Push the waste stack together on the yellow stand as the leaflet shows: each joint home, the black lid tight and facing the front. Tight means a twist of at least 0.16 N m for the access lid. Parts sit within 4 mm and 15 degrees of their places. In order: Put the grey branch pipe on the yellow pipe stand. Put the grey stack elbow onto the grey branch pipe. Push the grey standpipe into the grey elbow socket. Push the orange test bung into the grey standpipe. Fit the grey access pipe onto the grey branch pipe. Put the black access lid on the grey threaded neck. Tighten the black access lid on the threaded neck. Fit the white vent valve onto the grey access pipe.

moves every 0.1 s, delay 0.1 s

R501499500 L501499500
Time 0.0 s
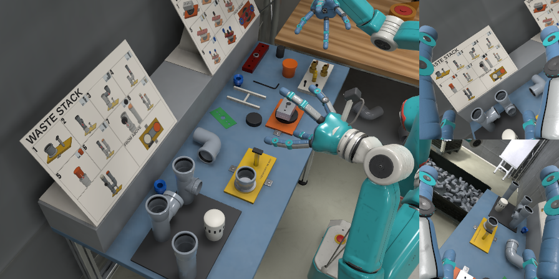C550 R583695524478519404409531527126t500427623i572500623m500572623r428500623e652727563 L542663405431515571565469570126t500573623i573500623m500427623r427500623e574717330

Li502500499r498500499
Li508500496r492500496
Li514500492r486500492
Li519500488r481500488
Li516500489r484500489
Li511500492r489500492
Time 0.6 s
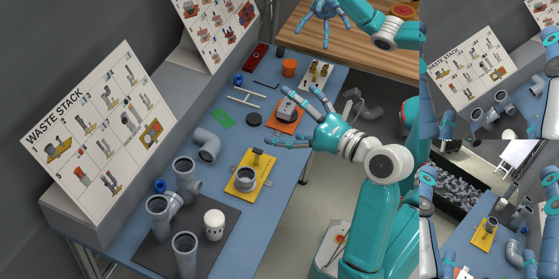C550 R583695524478519404409531527126t500427623i572500623m500572623r428500623e652727563 L543663405431515571565469570126t500573623i584500617m500427623r416500617e574717330

Li506500495r494500495
hold
Li501500499
Ri502500499r498500499 Lr499500500
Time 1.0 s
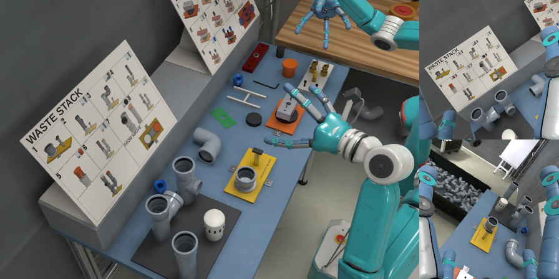C550 R583695524478519404409531527126t500427623i572500623m500572623r428500623e652727563 L543663405431515571565469570126t500573623i595500609m500427623r405500609e574717330

Ri509500496r491500496
Ri512500494r488500494
Ri520500488r480500488
hold
Ri512500491r488500491
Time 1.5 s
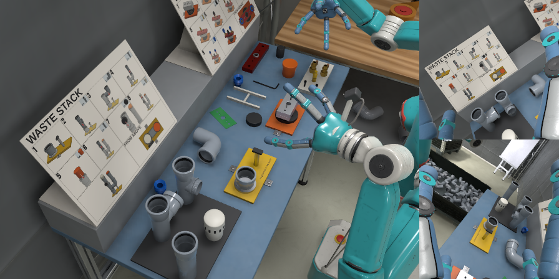C550 R583695524478519404409531527126t500427623i584500618m500572623r416500618e652727563 L543663405431515571565469570126t500573623i595500609m500427623r404500608e574717330

Ri506500495r494500495
hold
hold
B502500504
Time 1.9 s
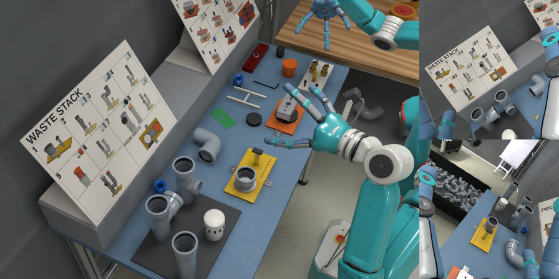C550 R583695524478519404409531527126t500427623i595500610m500572623r405500610e652727563 L543663405431515571565469570126t500573623i595500609m500427623r404500609e574717330

B506500513
B511500528
R499499499 L500499498 B516501542
R499499498 B521502552
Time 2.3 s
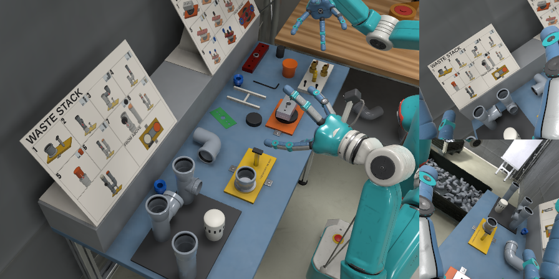C550 R578695522482519404408531524126t500427623i596500609m500572623r404500609e646727564 L542663402428515568562469572126t500573623i595500609m500427623r404500609e576717328

B525504560
R499499500 L500499500 B529505565
B531507563
R499499499 B532509558
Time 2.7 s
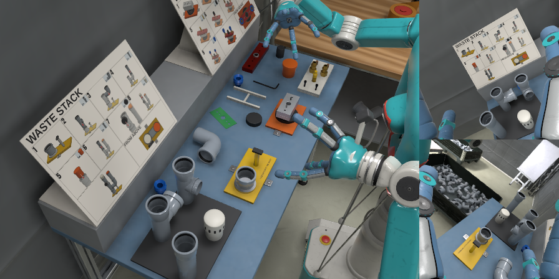C550 R555695508501519402405531505126t500427623i596500609m500572623r404500609e613727563 L544663383416514552547469583126t500573623i595500609m500427623r404500609e592717318

B532510556
B531512552
B528514545
B525515537
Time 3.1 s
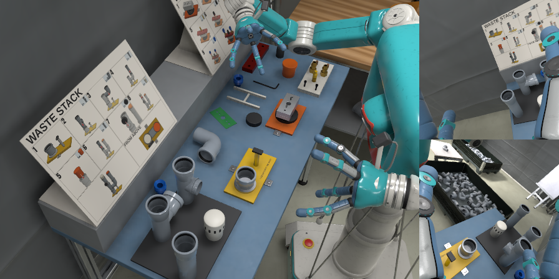C550 R531695489523519405406531484126t500427623i596500609m500572623r404500609e575727555 L548663365407515532527469591126t500573623i595500609m500427623r404500609e609717312

R502498501 B522517526
B518519515
L500499500 B514520502
R502498501
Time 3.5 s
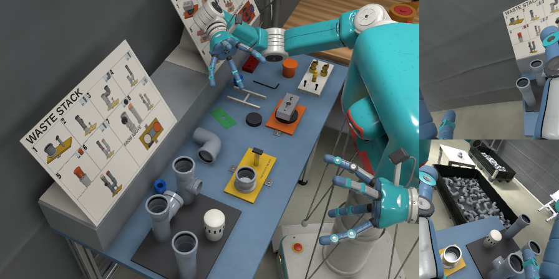C550 R518695474537519409410531470126t500427623i596500609m500572623r404500609e552727546 L552663353403515519513469594126t500573623i595500609m500427623r404500609e621717310

L502498501
hold
hold
hold
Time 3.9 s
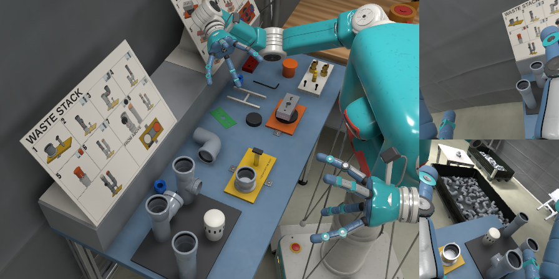C550 R517695476535519408409531472126t500427623i596500609m500572623r404500609e552727548 L549663355403515521515469594126t500573623i595500609m500427623r404500609e617717310

hold
hold
hold
R500499500504501501500t500504500m500496500 L497502503497503498500t500496500i501500500m500504500 B500500500
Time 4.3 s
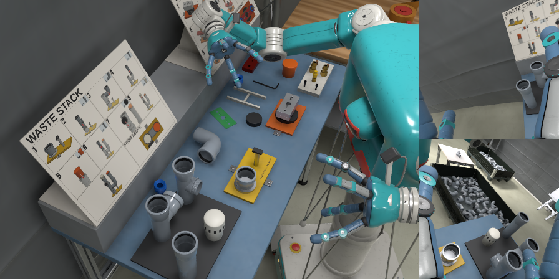C550 R517695476535519408409531472126t500427623i596500609m500572623r404500609e552727547 L549663355403515521515469594126t500573623i595500609m500427623r404500609e617717310

R498500499508502502500t500512500m500488500 L491506508495505495500t500488500m500512500
R494502497511502503500t500512500 L484512515494506494500t500488503i499500501m500517504r501500501
R485508497514503503500t500508501m500495501 L475519520494506494500t500499500i499500501m500501500r500500499
R476513496517504504500t500517502i498500502m500473502r502500502 L468525524494506495500t500500499m500502499
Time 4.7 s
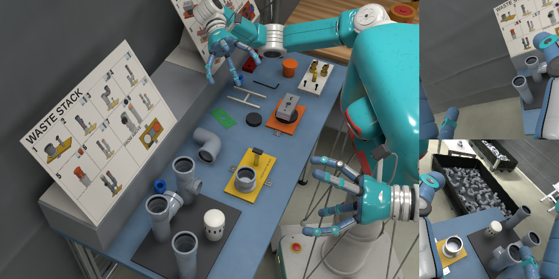C550 R516696476532529410408531477112t500437624i596500609m500563624r404500609e551723548 L546666359406521525519474595112t500563624i597500608m500437624r404500609e616714309

R473515494518504504500t500499500i500500499m500498500r500500499 L468527526494505495500i501500499m500498498
R474515493518504504500t500497498m500500498 L468528525495505496500t500498499
R475515493518504505500t500496499i501500499m500502498r499500499 L467529524496505496500t500493501m500509501r498500498
R477515494518504505500t500518500i499500500m500473497r501500500 L466529524496505496500t500475500i496500503m500537498r499500499
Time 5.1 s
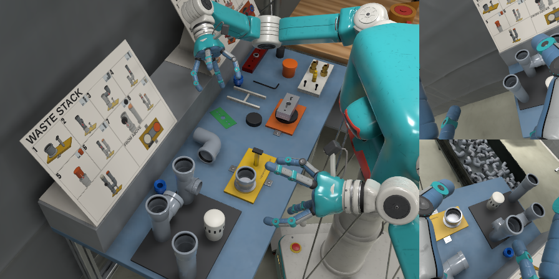C550 R505703474525553419405530490098t500442624i594500610m500553625r406500610e546712545 L531679369410531530525480595111t500563623i596500609m500438624r407500611e610710309

R479513494518504505500t500500499i503500497m500504499r497500497 L467529524495505496500t500493501i499500501m500510501r497500497
R481512494518504504500t500496499 L466530523495505496500t500505499i501500499m500492499r498500498
R484512495518504504500i504500496m500518499r496500496 L466531522496505496500i502500498m500479499r496500496
R486512496518504505500i502500498r498500498 L466531522496505495500
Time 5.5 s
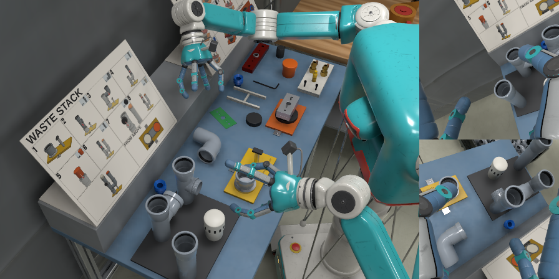C550 R495710472517574435403525503092t500445624i592500612m500550624r408500612e542703539 L516692379414539534530485594085t500552625i595500610m500454625r408500612e599711313

R487511496518504505500 L467531522495505495500
R489510496518504505500 L467532520494505495500m500498499
R490511496519504505500i505500496r495500496 L467533519494505495500
R491511497518504504500 L467532518494506495500
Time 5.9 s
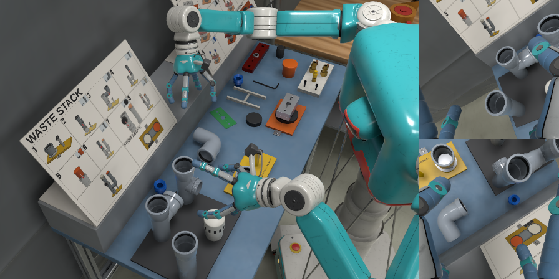C550 R488716471508589456402516514105t500441623i591500613m500559623r409500613e540695531 L501707388420548537536489593107t500560623i596500608m500440624r408500612e586716321

R493510497518504504500 L467533517494507495500e475509525
R494509497518504505500 L467534516493507494500
R495509497518504505500 L468534516492508493500
R496510498518504505500 L472530513491508492500
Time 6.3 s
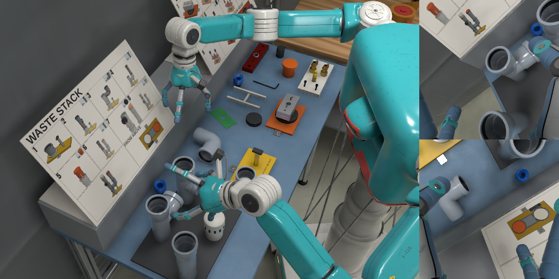C550 R484722470501598482403505522105t500441623i595500609m500559623r405500609e539690522 L486723395429558539544495589107t500560623i596500608m500440623r408500612e575719331

R497510499518504504500 L478526510491508492500
R499509500516504504500 L486518507493507493500
R500507499514503504500 L492511504495506495500
R500506500511502503500 L497504502497503497500
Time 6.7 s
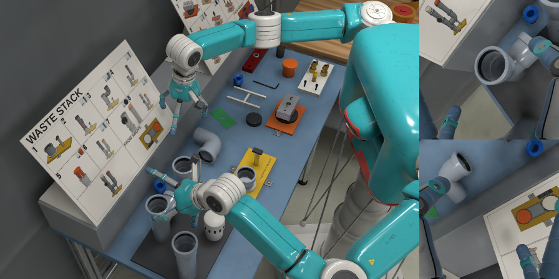C550 R482726470494600508404492528105t500441623i596500609m500559623r404500609e540687512 L476735399441571539554499584107t500560623i596500608m500440623r408500612e566716341

R500503499508502502500
R501501500504501501500
hold
hold
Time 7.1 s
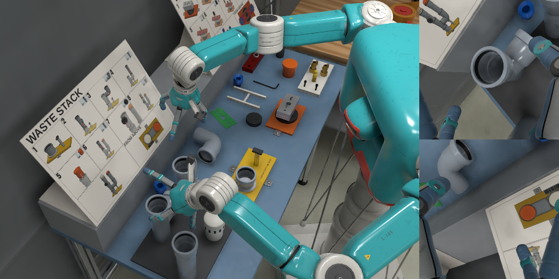C550 R482728470492598520405486529105t500441623i596500609m500559623r404500609e540687507 L475736400444573539557500582107t500560623i596500608m500440623r408500612e564715342

R501499500
hold
hold
R502498500 L502497500
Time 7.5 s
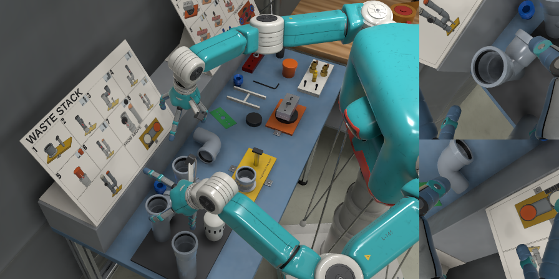C550 R482729470491598520405486529105t500441623i596500609m500559623r404500609e540687507 L475736400444573539556500583107t500560623i596500608m500440623r408500612e564715342

hold
R502497500
hold
hold
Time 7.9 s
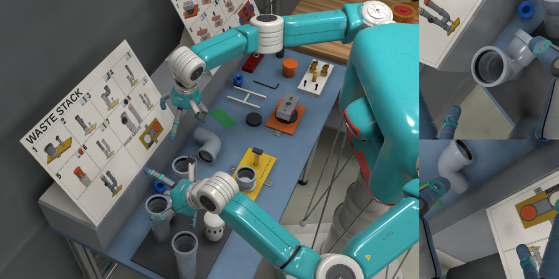C550 R482728470492598520405486529105t500441623i596500609m500559623r404500609e540687507 L475736400444573539556500583107t500560623i596500608m500440623r408500612e564715342

hold
L495510502t500491500m500509500
L488522505t500487500m500512500
L485528507m500512500
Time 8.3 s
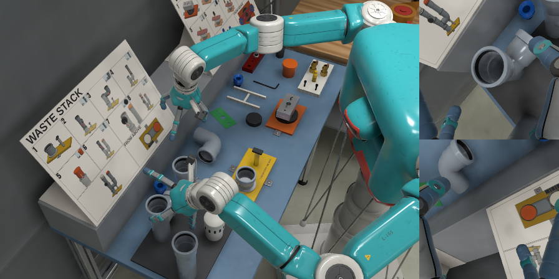C550 R482728470491598520405486529105t500441623i596500609m500559623r404500609e540687507 L474737400444573539556500583105t500559623i596500608m500441623r408500612e564716343

L485526507m500512500
L489520506t500497500m500512500
L493511505t500497500m500512500
L497504503t500495500m500512500
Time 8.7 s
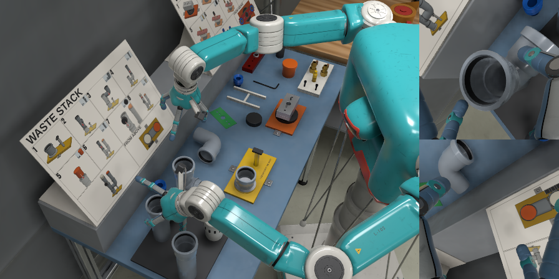C550 R482728470492598520405486529105t500441623i596500609m500559623r404500609e540687507 L468749403444573539557500583078t500547623i596500608m500456623r408500612e562719349

R501499500 L500500501t500493500m500512500
Lt500489500m500512500
Lt500488500m500512500
Lt500488500m500505500
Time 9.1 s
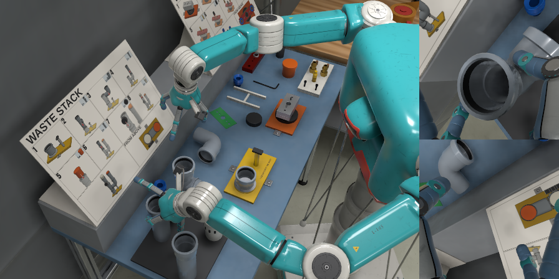C550 R482728470492598520405486529105t500441623i596500609m500559623r404500609e540687507 L467750403444573539556500583058t500540623i596500608m500469623r408500612e561720351

Lt500493498i500500501m500511496
Lt500480492i498500502m500533482r498500499
Lt500468482i496500504m500547464r501500501
L501497500t500464479i495500504m500548460r504500503
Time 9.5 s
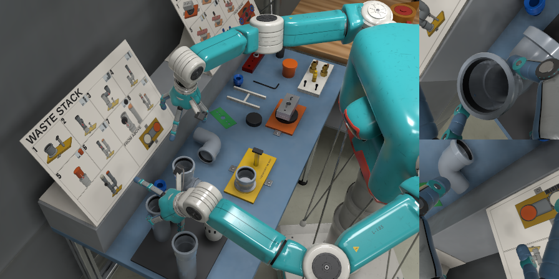C550 R482728470492598520405486529105t500441623i596500609m500559623r404500609e540687507 L467750403444573538556500583050t500534623i596500608m500471623r408500612e561720351

L501491500t500464480i495500504m500548461r506500504
L502484501i495500504r506500504
L502476500t500466481i495500504r506500504
L503470499i494500504m500548462r506500504
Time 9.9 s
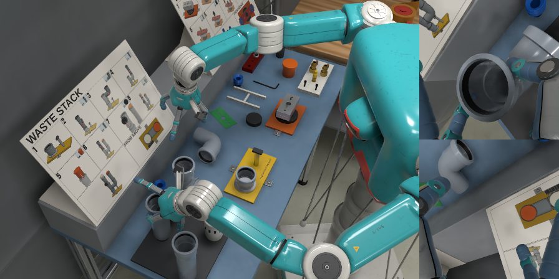C550 R482728470492598520405486529105t500441623i596500609m500559623r404500609e540687507 L467748403444573538556500583047t500532622i591500613m500471623r413500616e561718350

L509464495
L518460492i494500504m500548461r505500503e505489484
L528462490i494500503
L536466491
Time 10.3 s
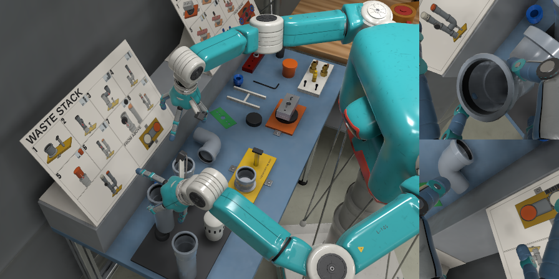C550 R482728470492598520405486529105t500441623i596500609m500559623r404500609e540687507 L471733402444573539556500583047t500532622i585500617m500471623r418500619e561713346

L543472495
L547478501i496500502r501500500
L549484507
L550490512
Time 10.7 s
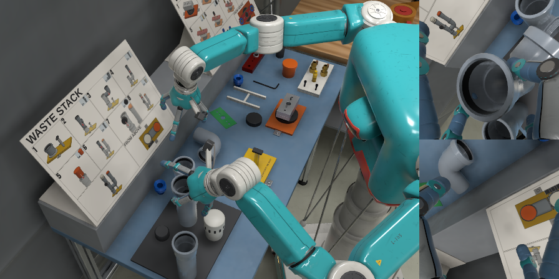C550 R482728470492598520405486529105t500441623i596500609m500559623r404500609e540687507 L488722400443573538556500583047t500532622i579500620m500471623r420500620e568710335

L549496517i497500501r503500501
L547499520e506507497
L545503524
L543506528
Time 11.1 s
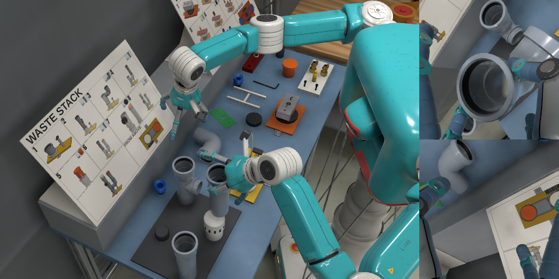C550 R482728470492598520405486529105t500441623i596500609m500559623r404500609e540687507 L508720406443573538556500583047t500532622i575500622m500471623r423500621e573711330

L540510531
L536512533
L529513532
L522512531
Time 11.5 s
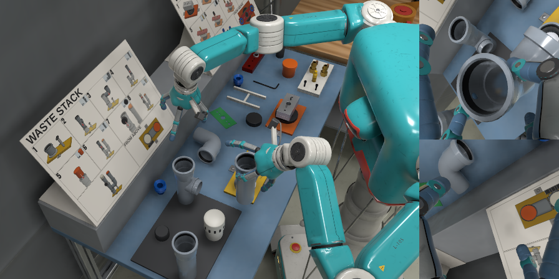C550 R482728470492598520405486529105t500441623i596500609m500559623r404500609e540687507 L525724419444573538556500583047t500532622i575500622m500471623r424500621e570715335

L513511526
L506509519
L502505510
hold
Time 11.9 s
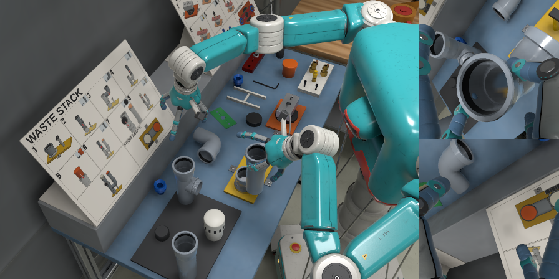C550 R482728470492598520405486529105t500441623i596500609m500559623r404500609e540687507 L531730431444573538556500583047t500532622i575500622m500471623r424500621e565720344

hold
L501498500
L501498502
L499500511500500501500
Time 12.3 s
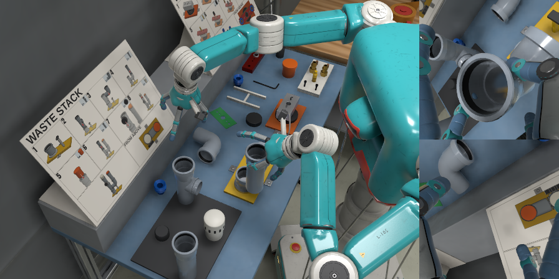C550 R482728470492598520405486529105t500441623i596500609m500559623r404500609e540687507 L531730431444573538556500583047t500532622i575500622m500471623r424500621e564720345

L496502521
L494504530500501501500
L493505534500501502500
L495506528
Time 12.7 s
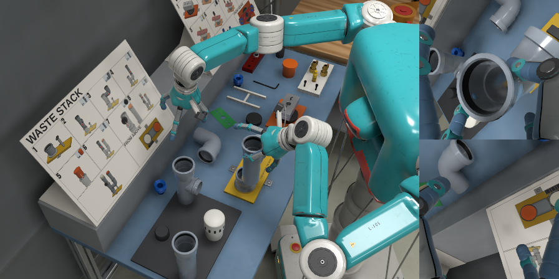C550 R482728470492598520405486529105t500441623i596500609m500559623r404500609e540687507 L529732441443573539557501582047t500532622i575500622m500471623r424500621e561721353

L498507518
L500507508
L501507502t500466482m500549460r501500501
L501508500
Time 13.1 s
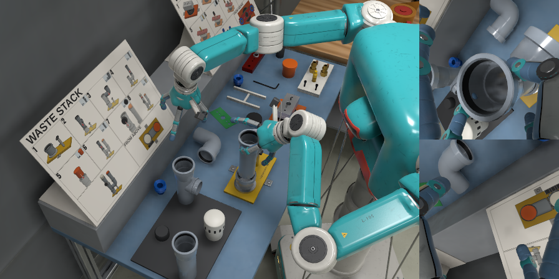C550 R482728470492598520405486529105t500441623i596500609m500559623r404500609e540687507 L527736448442572539557502582047t500532622i575500622m500471623r424500621e558722360

L501509500
L501506500
hold
hold
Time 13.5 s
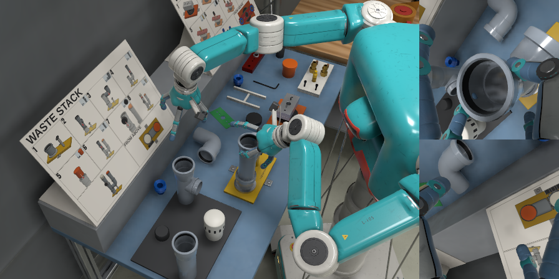C550 R482728470492598520405486529105t500441623i596500609m500559623r404500609e540687507 L527739448442572539557502582047t500532622i575500622m500472623r425500622e560724360

hold
L501505499
L501512499
L501515499501500500500
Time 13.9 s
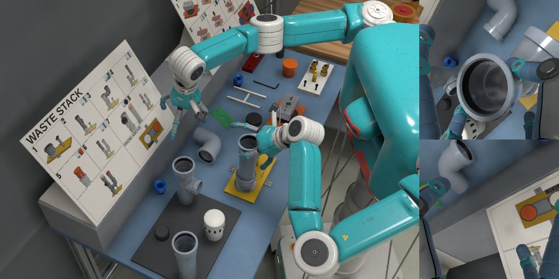C550 R482728470492598520405486529105t500441623i596500609m500559623r404500609e540687507 L527741448442572539557502582047t500532622i575500622m500472623r425500622e560725359

L501514500
L501514500e507512499
L501512500
L501510500
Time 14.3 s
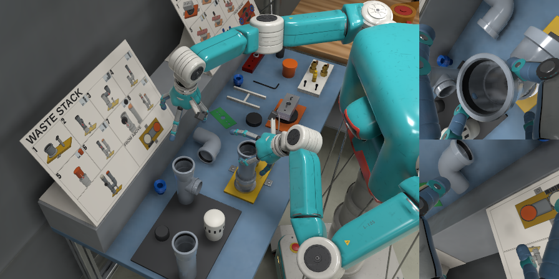C550 R482729470492598520405486529105t500441623i596500609m500559623r404500609e540687507 L527748448442571539557501582047t500532622i575500622m500472622r425500622e563729358

L501511500
L501513500
L501514500t500465480m500548462
L501513500
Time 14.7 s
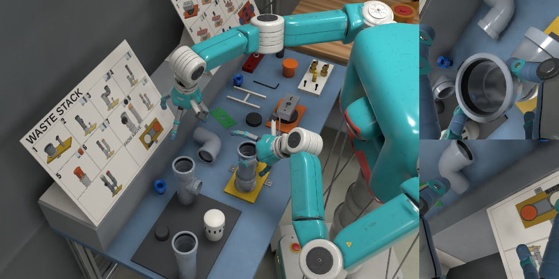C550 R483728470491598520405486529105t500441623i596500609m500559623r404500609e540687507 L527748448441570540557501582047t500532622i575500622m500471622r425500622e564731357

hold
L501508500
L501503500
L500499500
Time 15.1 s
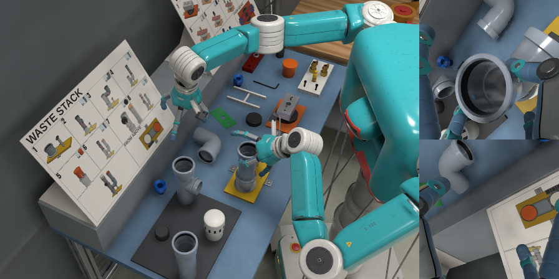C550 R483728470491598520405486529105t500441623i596500609m500559623r404500609e540687507 L527748448441570540557501582047t500531622i575500622m500471622r425500622e564731357

L501495500
L501495500
hold
hold
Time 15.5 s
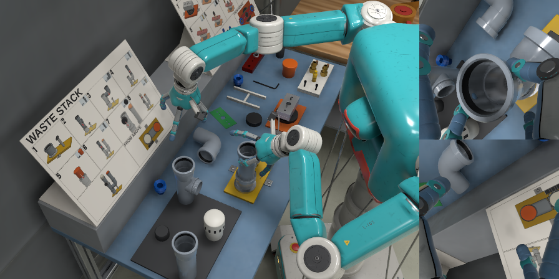C550 R482729470492598520405486529105t500441623i596500609m500559623r404500609e540687507 L527748448442572539557501582047t500532622i575500622m500471623r425500622e563730358

L501498500500500500500
hold
hold
hold
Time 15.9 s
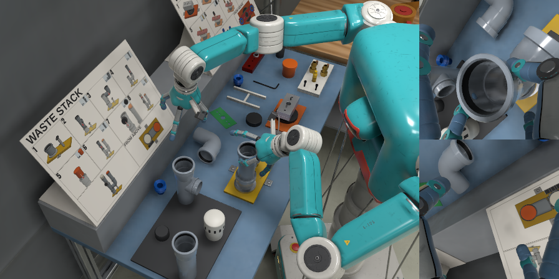C550 R482728470492598520405486529105t500441623i596500609m500559623r404500609e540687507 L527748448442572539557502582047t500532622i575500622m500471623r425500622e563730358

hold
hold
hold
hold
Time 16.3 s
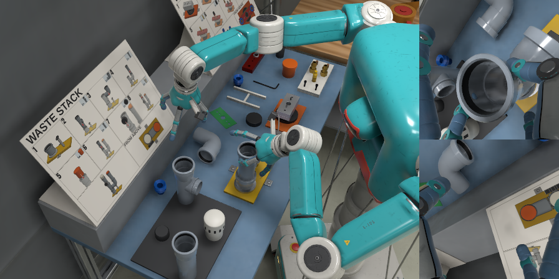C550 R482728470492598520405486529105t500441623i596500609m500559623r404500609e540687507 L527748448442572539557501582047t500532622i575500622m500471623r425500622e563730358

L501497500500500501500t500474488m500539477
L501496500500501501500t500492498m500513496
Lt500501500m500499500
R502499501 L501495501500501501500t500502500m500498500
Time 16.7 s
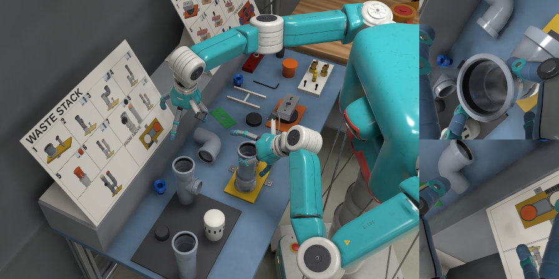C550 R482728470492598520405486529105t500441623i596500609m500559623r404500609e540687507 L527748447442572539558502582049t500533622i575500622m500471623r425500622e563730358

R506505504 L503492499500500500500t500502500m500497500
R510513508 L506489497501499499500t500503500i501500499m500496500r499500499
R515522511 L509483494t500513500i510500495m500485499r489500494
R519528511 L512480491t500524500i512500494m500476498r487500493
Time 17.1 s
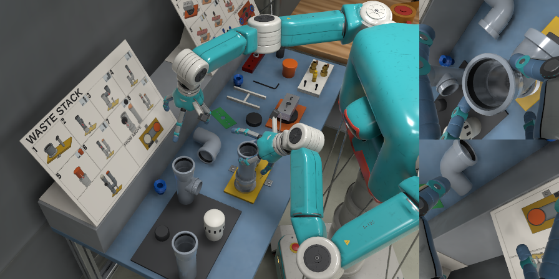C550 R485733472491598520405486528105t500441623i596500609m500559623r404500609e540690511 L528744447442571539557501582060t500538622i575500622m500464624r424500622e562729358

R521532510e500520529 L513474486t500526500i516500491m500471498r486500492
R522535509e501517526 L510471480499499500500t500514500m500482499r490500493
R524536508 L500473470499497500500t500503500i510500493m500493500r494500495
R524536506 L489478462500495500500i506500495
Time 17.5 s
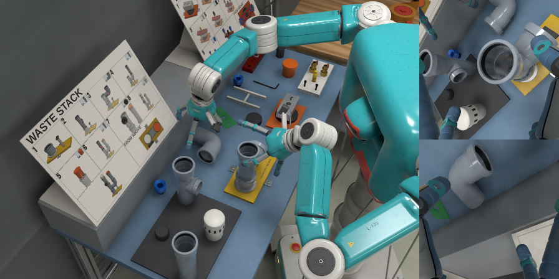C550 R494748477491598520405486528105t500441623i596500609m500559623r404500609e540699524 L532733440442571539556502583111t500562623i591500613m500438623r409500613e561723354

R521533504 L481484457500494500500r497500497
R518529502 L478489456500493500500r497500497
R513523501 L477492456500492500500i502500498
R509517500 L476494457500491500500e520496473
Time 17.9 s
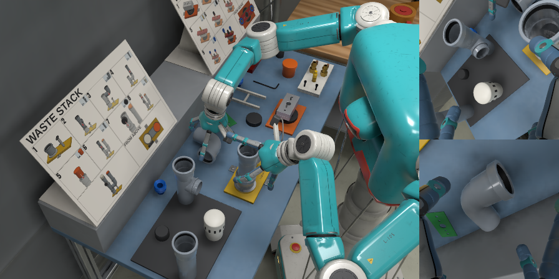C550 R502762478492598520405486528105t500441623i596500609m500559623r404500609e542709530 L524727421438571533548501588108t500561623i594500610m500439623r410500614e567717340

R505508500 L475497457500490500500i503500497
R502501500 L475499457500490500500
L475501457500489500500
L475502458501488500500i502500498
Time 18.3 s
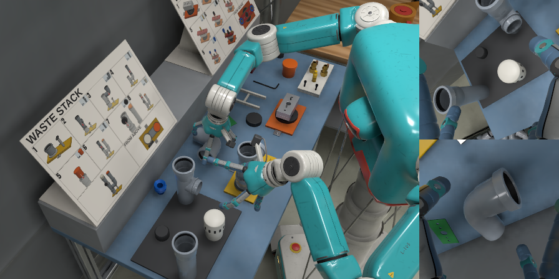C550 R504765478492598520405486528105t500441623i596500609m500559623r404500609e543712531 L513727402434572524535501594108t500561623i594500610m500439623r410500614e575715329

L474504458501487500500
L474505459500487501500
L476507463500487501500
L480507469500488500500
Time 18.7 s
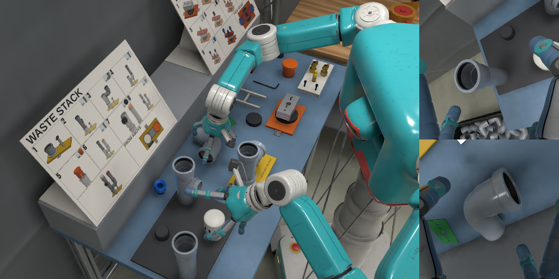C550 R504765478492598520405486528105t500441623i596500609m500559623r404500609e543712531 L502729384431571512517500599108t500561623i594500611m500439623r410500614e581714324

L484507477500489500500
L489507485500492500500
L495504493500495500500
L499501498
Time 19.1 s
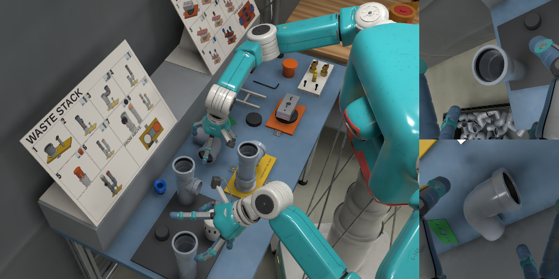C550 R504765478492598520405486528105t500441623i596500609m500559623r404500609e543712531 L495733375430572503503500600108t500561623i594500611m500439623r410500614e581715324

hold
hold
R500512504501501501500t500504500m500496500
R499525507502501501500t500512500m500488500
